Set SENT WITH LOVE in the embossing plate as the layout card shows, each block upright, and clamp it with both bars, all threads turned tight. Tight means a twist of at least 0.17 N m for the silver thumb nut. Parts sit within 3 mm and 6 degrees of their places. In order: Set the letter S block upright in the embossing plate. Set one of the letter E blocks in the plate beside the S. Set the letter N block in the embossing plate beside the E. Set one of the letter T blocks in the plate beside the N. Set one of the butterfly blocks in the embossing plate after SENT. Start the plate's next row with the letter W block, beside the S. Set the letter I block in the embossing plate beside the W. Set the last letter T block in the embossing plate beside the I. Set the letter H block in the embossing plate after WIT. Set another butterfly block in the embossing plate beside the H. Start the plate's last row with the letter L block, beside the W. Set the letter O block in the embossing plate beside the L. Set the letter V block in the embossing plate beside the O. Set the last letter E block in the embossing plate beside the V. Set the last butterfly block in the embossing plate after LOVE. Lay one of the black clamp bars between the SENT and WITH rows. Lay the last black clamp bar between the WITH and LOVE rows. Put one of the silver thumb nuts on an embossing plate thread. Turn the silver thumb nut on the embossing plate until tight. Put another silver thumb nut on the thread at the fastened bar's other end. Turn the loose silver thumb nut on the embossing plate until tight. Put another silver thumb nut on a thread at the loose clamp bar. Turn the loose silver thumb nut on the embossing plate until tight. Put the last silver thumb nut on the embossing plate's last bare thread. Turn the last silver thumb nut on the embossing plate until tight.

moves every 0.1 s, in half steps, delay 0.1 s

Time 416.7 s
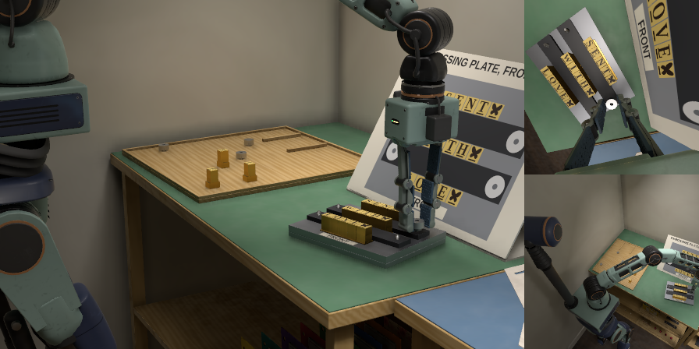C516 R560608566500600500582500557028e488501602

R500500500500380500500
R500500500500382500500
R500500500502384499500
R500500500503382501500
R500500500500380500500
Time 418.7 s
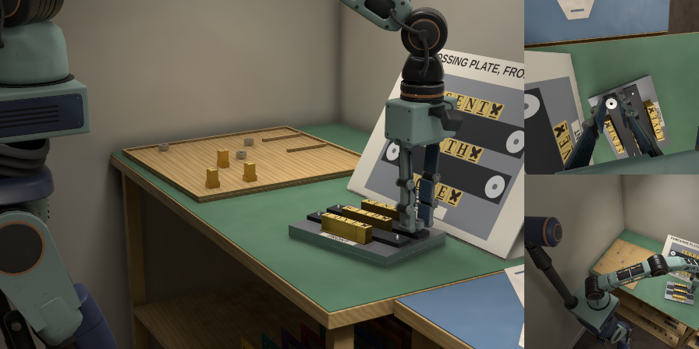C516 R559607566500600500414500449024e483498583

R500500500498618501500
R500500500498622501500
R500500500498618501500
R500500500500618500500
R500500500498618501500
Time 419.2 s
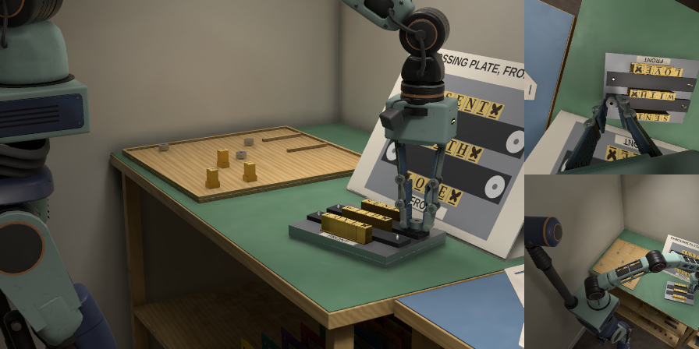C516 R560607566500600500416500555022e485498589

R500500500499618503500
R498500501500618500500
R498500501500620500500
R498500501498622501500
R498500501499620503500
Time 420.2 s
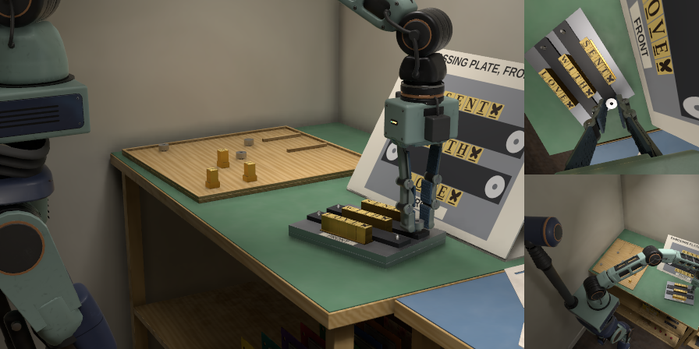C516 R560608566500600500595500532022e488500601

R501500502500618500500
R501500502500620500500
R501500502500618500500
R501500502500620500500
R501500502500620500500
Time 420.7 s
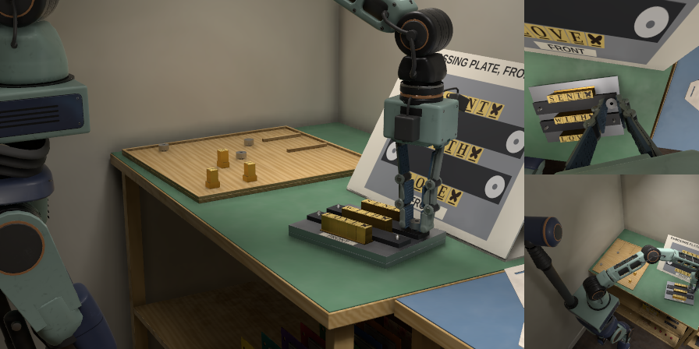C516 R559608566500600500570500429022e489503606

R501500502500618500500e506518523
R503500501500618500500
R503500501498610501500
R503500501498568501500
R503500501500524500500
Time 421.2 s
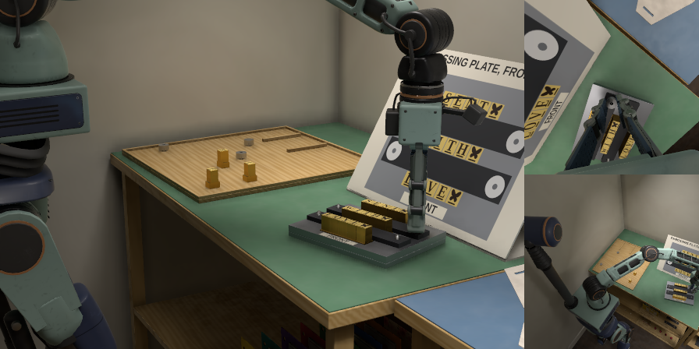C516 R559608566500600500474500403022e491507611

R503500501500504500500
hold
hold
R501500502500450500510
R501500502502400499506
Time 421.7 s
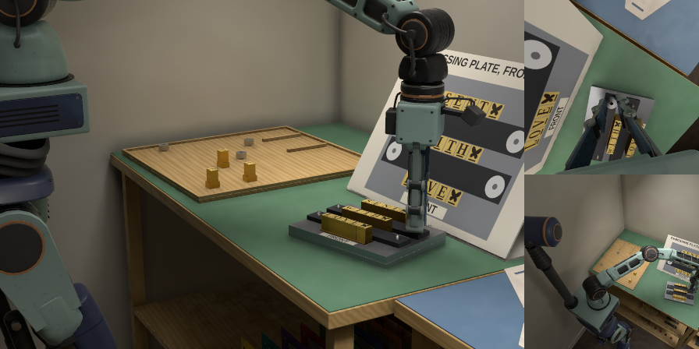C516 R559608566499600500473500404022e491508612

R501500502502378499500
R499500496500378500500
R499500498500378500500
R499500498500380500500
R500500500502382499500
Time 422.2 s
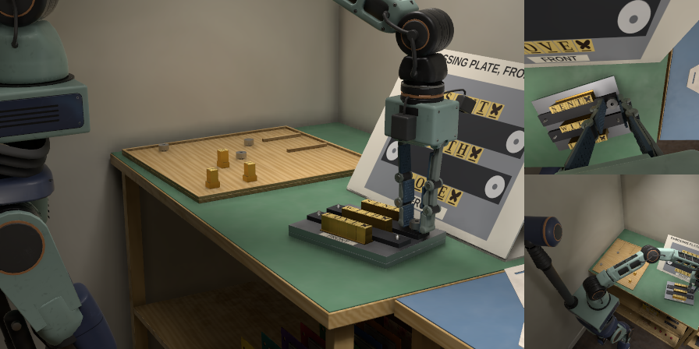C516 R559608566500600500575500433028e490504608

R499500498502384499500e497492484
R500500500500380500500
R500500500500380500500
R500500500500380500500
R499500498500380500500
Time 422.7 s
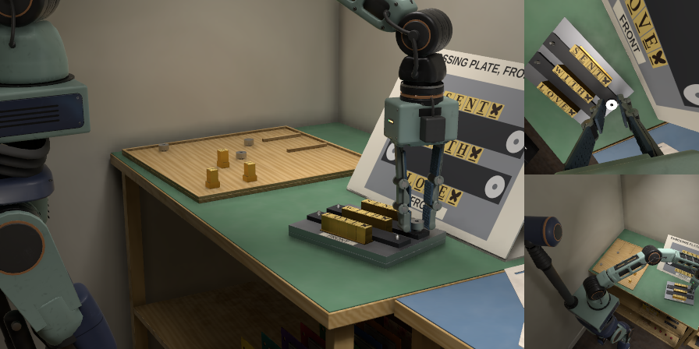C516 R559608566500600500593500537028e488501603

R500500500501382502500
R500500500503380501500
R500500500502382499500
R500500500502382499500
R501500502500382500500
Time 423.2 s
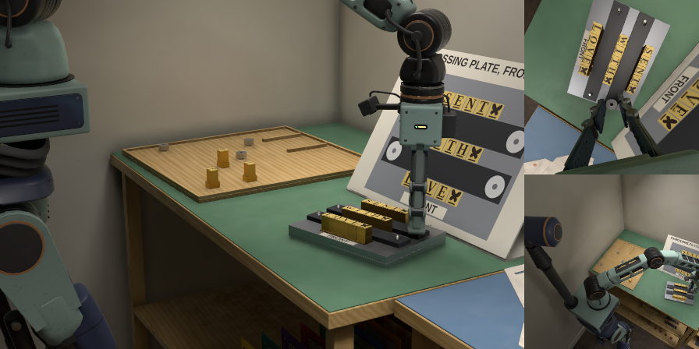C516 R559608566500600500507500600028e487499596

R500500500500382500500
R500500500500382500500
R500500500502382499500
R500500500503382501500
R500500500500380500500
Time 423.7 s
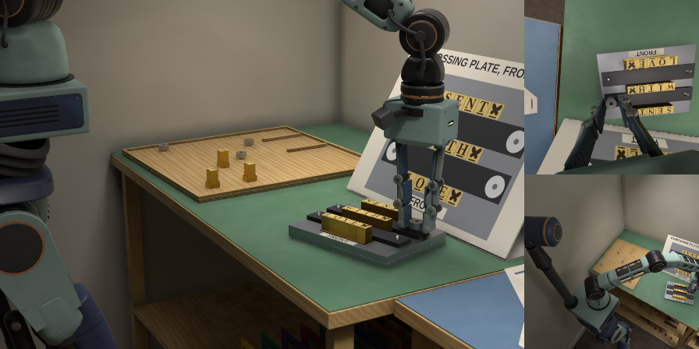C516 R560608566500600500414500550028e485498590

R500500500500382500500
R500500500502388499500e495500485
R500500500502430499500
R500500500500474500500
R500500500
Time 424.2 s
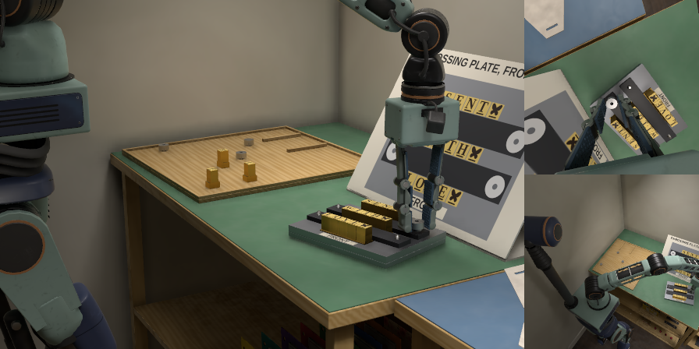C516 R560608566500600500406500466028e484498585

hold
R500500500500508500472
R500500500500550500500
R498500501500594500500
R498500501498614501500
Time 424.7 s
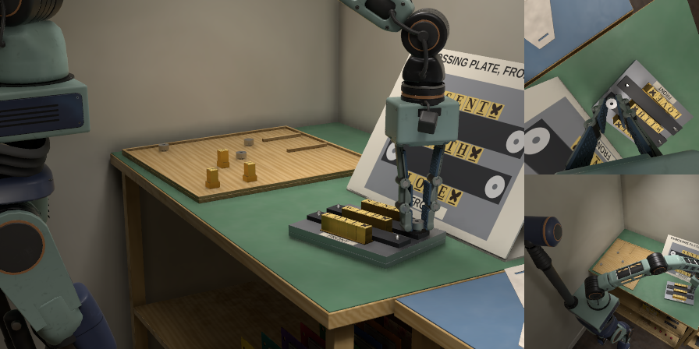C516 R560608566500600500400500490021e484498586

R498500501498620501500
R498500501498620501500
R498500501498622501500
R498500501498618501500
R498500501498618501500
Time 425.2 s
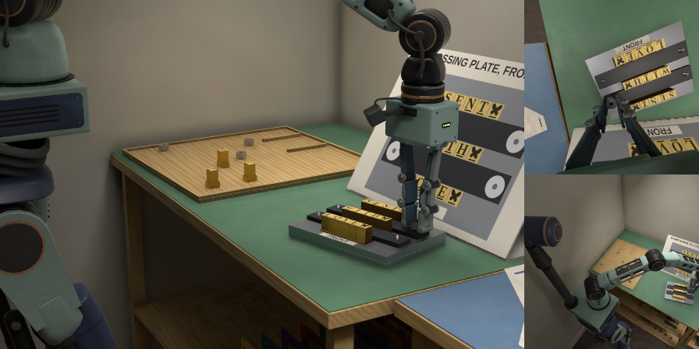C516 R560608566500600500449500586021e486498592

R498500501498618501500
R498500501498618501500
R496500501499620503500
R497500503499618503500
R497500503499620503500
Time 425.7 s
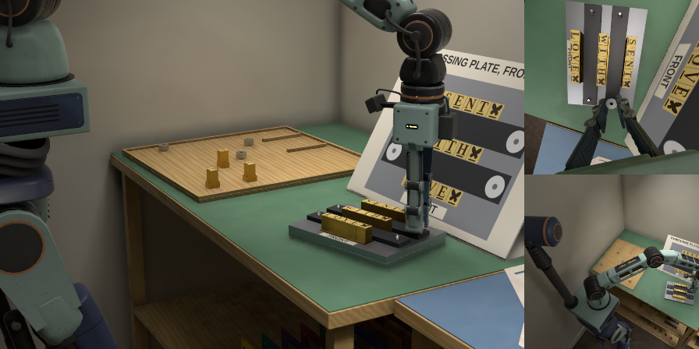C516 R560608566500600500554499584021e487499598

R497500503498618501500
R499500503498618501500
R499500503499620503500
R499500503501618502500
R499500503500618500500
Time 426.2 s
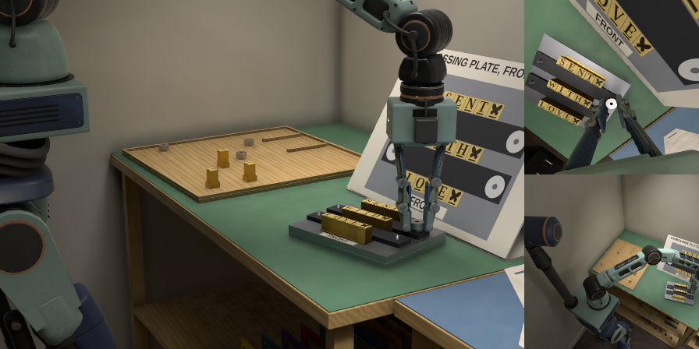C516 R559608566500600500599500488021e489502604

R499500504500616500500
R499500504500620500500e507518527
R501500504498618501500
R501500502498618501500
R501500502500618500500
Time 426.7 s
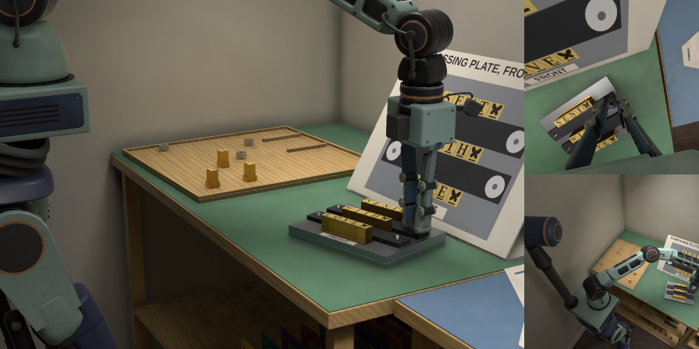C516 R559608566500600500533500406021e490506609

R501500502500612500500
R501500502500568500500
R501500502500524500500
hold
hold
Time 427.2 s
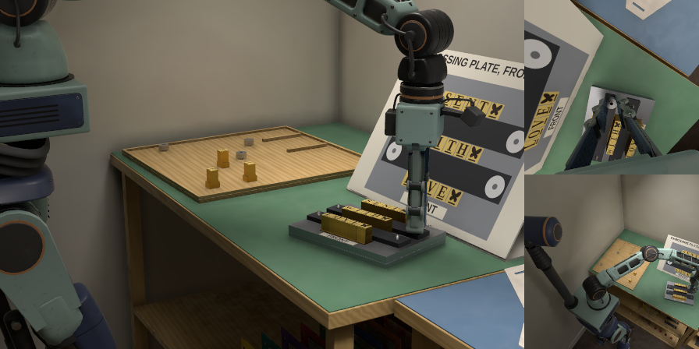C516 R559608566500600500470500405021e491508612

R501500502500450500510
R501500502500400500508
R501500502500380500500
R500500500500378500500
R499500498500380500500
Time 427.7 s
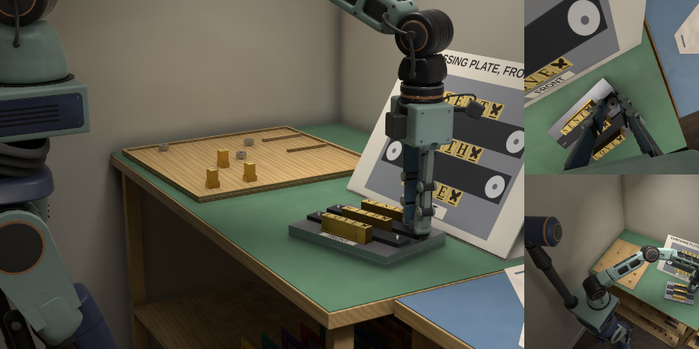C516 R559608567500600500537500407029e490506610

R499500498500380500500
R500500500503380501500e495494485
R502498499503380501500
R499500498500384500500
R500500500500382500500
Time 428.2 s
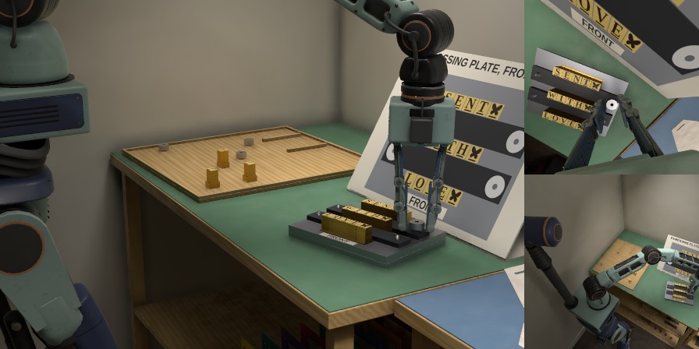C516 R560608566500600500600500493029e489503605

R498500501502380499500
R500500500502382499500
R499500498500382500500
R500500500500380500500
R500500500500378500500
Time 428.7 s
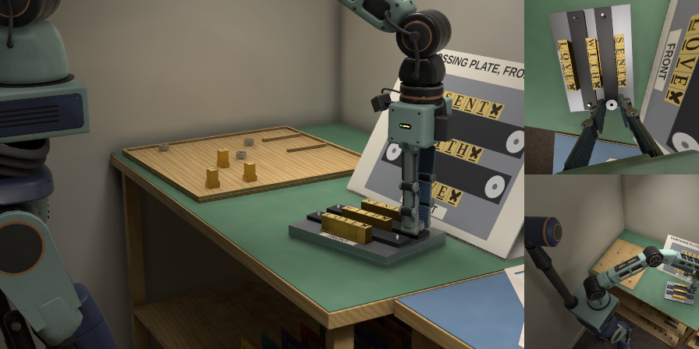C516 R559608566500600500550500586029e488500599

R500500500501380502500
R500500500503382501500
R500500500502382499500
R500500500502382499500
R500500500500382500500
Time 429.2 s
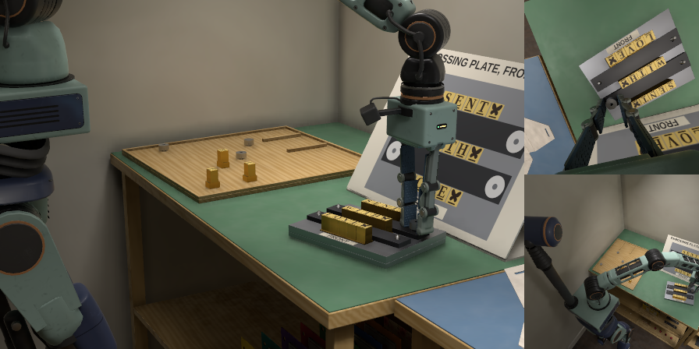C516 R559608566500600500444500583029e486498592

R500500500500382500500
R500500500502382499500e494500483
R500500500502380499500
R500500500500388500500
R500500500500428500500
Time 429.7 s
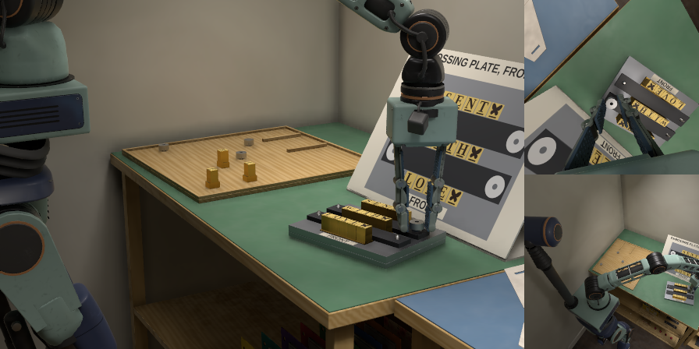C516 R560608566500600500401500486029e484498587

hold
hold
hold
R498500501500550500472
R498500501500600500500
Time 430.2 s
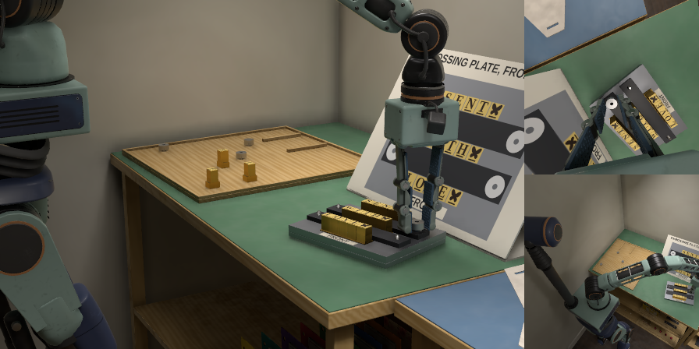C516 R560608566500600500404500471029e483498585

R500500500498618501500
R499500498498618501500
R497500499500618500500
R497500499500618500500
R497500499499618503500
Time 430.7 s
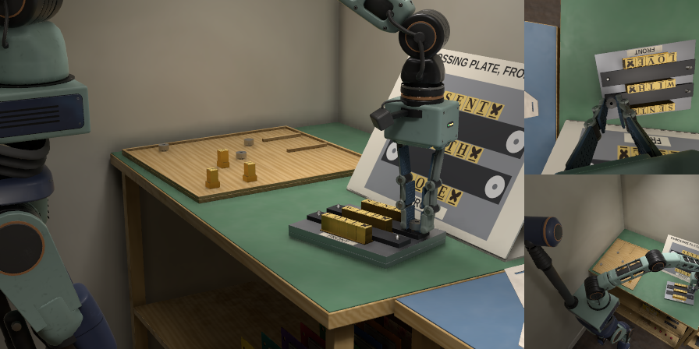C516 R560608566501600500430500571021e485498591

R496500499499622503500
R496500501499620503500
R496500501499618503500
R496500501499618503500
R496500501498620501500
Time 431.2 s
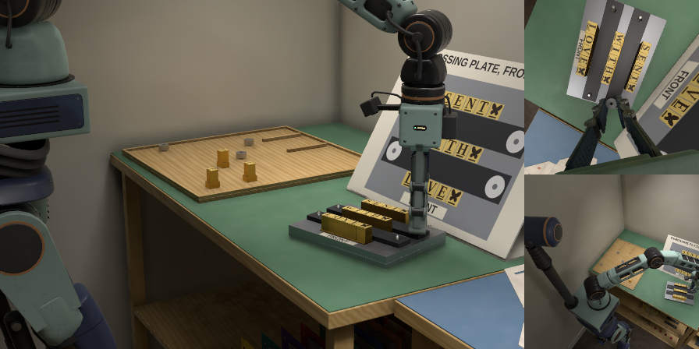C516 R560608566500600500534500594020e487500597

R497500503498618501500
R497500503501620502500
R497500503501620502500
R498500505498618501500
R499500504498618501500
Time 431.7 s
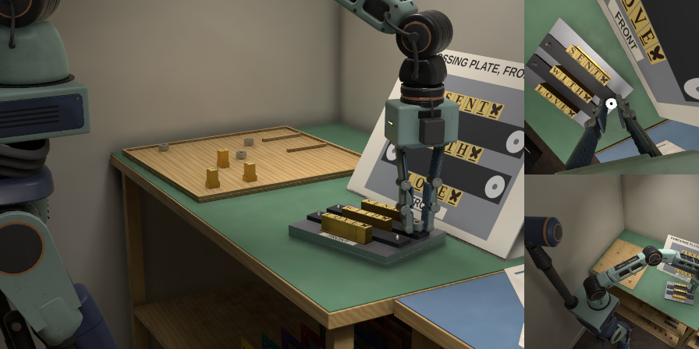C516 R559608566500600500599500511020e488502602

R499500504500618500500
R499500504500620500500
R501500504500618500500e506518525
R501500504500620500500
R501500504500618500500
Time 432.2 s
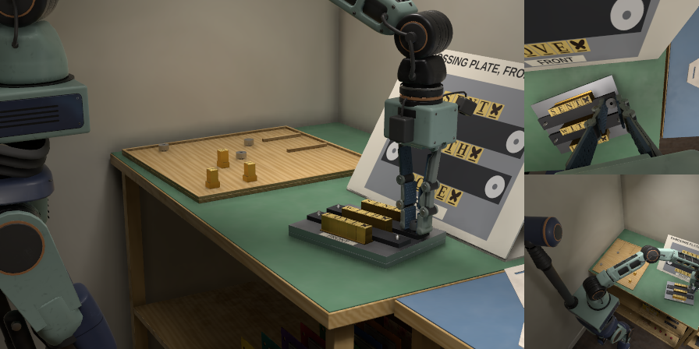C516 R559609566500600500553500415020e490505608

R501500504500620500500
R503500503500612500500
R503500503500568500500
R503500501500526500500
hold
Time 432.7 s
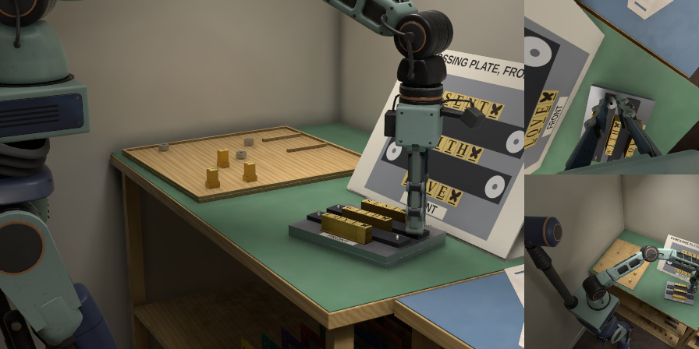C516 R559609566500600500470500405020e491508612

hold
R503500501500450500510
R503500501500400500508
R503500501500380500500
R500500500500378500500
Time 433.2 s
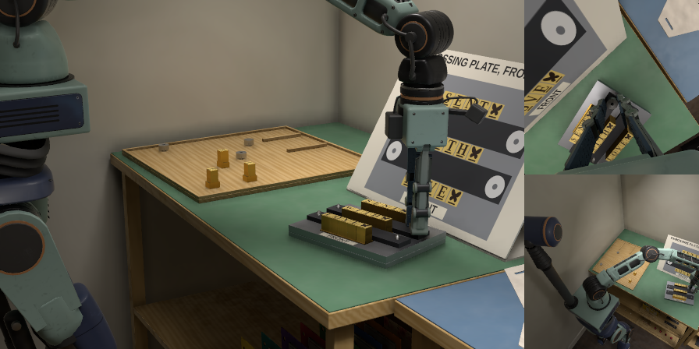C516 R559609567500600500515500401029e490507610

R499498498500378500500e498490488
R499500498500382500500
R498502501503380501500
R500500500503382501500
R499498498500380500500
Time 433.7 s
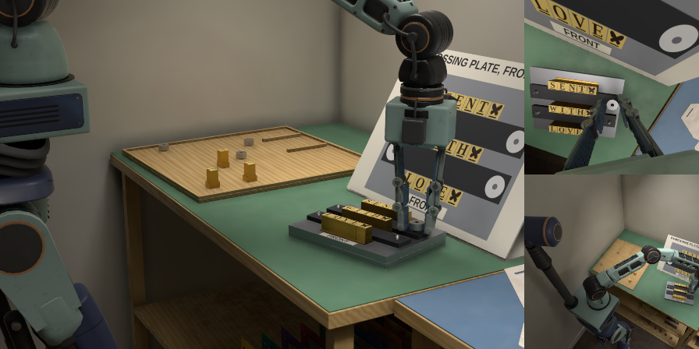C516 R559609566500600500596500471029e489504606

R500500500500380500500
R500500500500382500500
R500500500502382499500
R500500500502382499500
R500500500501382502500
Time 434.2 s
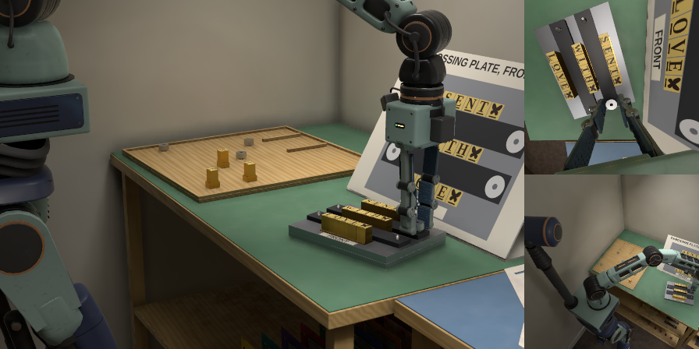C516 R559609566500600500568500573029e488500601

R500498500500380500500
R500500500502382499500
R500500500502382499500
R499502498500382500500e496498482
R498500501500382500500
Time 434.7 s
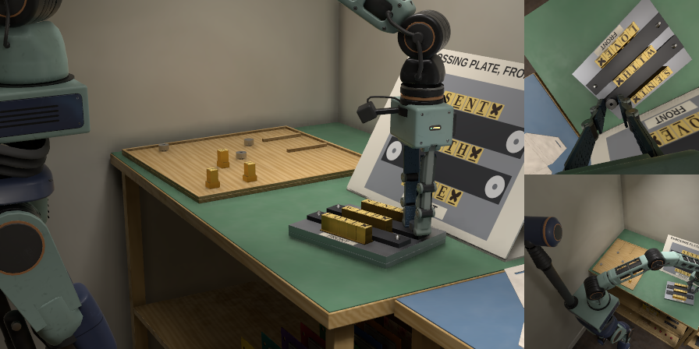C516 R560608566500600500463500593029e486499594

R499500503501382502500
R500500500500380500500
R499500498502380499500
R500500500502382499500
R502500499502390499500
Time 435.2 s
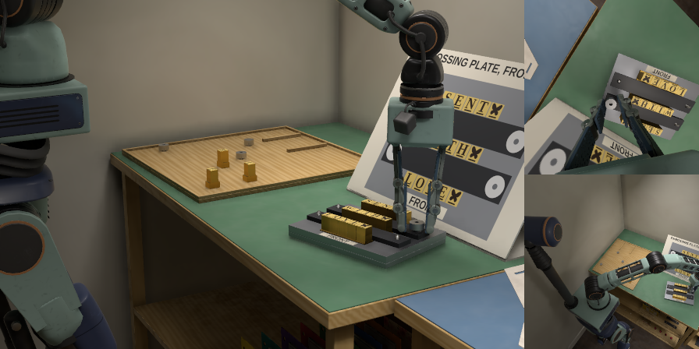C516 R559608566500600500400500508029e484498588

R500500500500430500500
R500500500500474500500
hold
hold
R500500500500550500472
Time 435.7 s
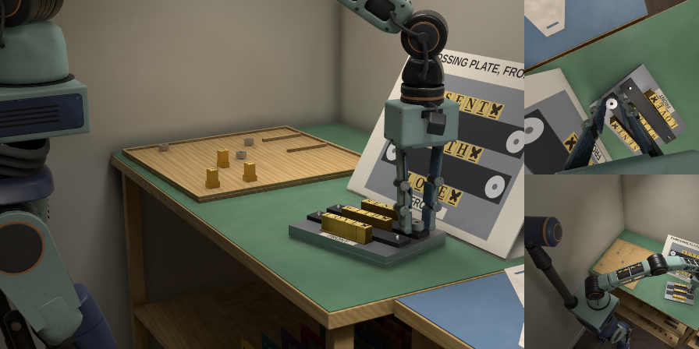C516 R560608566500600500406500466029e483499585

R501500502498600501500
R501500504498618501500
R501500502500618500500
R500500500500618500500
R498500501498618501500
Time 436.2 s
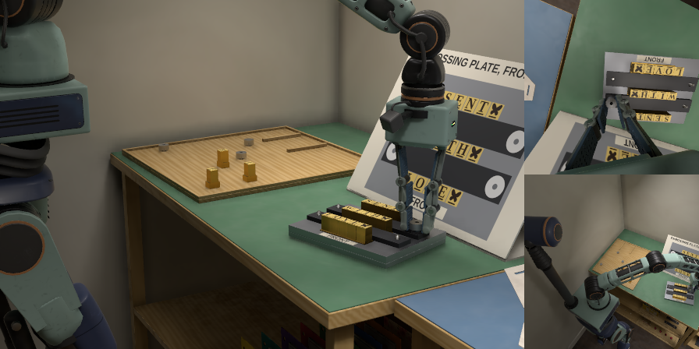C516 R560608566500600500416500554021e485498589

R498500501498620501500
R496500501500620500500
R496500501500620500500
R497500503499618503500
R497500503499620503500e509512533
